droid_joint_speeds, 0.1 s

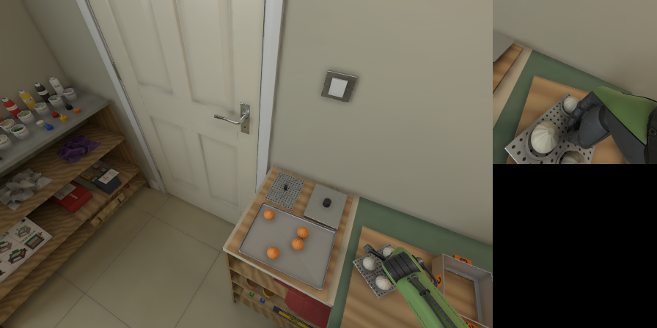R joints -16 37 86 -56 76, 346 -488 30, 0 1 -100, 48 -88 -1, 7, tips 15 36 125, 24 59 125, 7 58 126, -10 41 60. Torso joints 868. Base. Camera 129 -10 822, 67 -8 -74, -11 -99 0

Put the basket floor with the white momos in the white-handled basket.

[-0.02, 0.04, 0.13, -0.20, 0.13, 1.00, 0.000, 0.000, 0.000, 0.000, 0.000, 0.000, 0.000, 0.000, 0.000, 0.000, 0.010, -0.008, 0.000, 0.000, 0.000, 0.00]
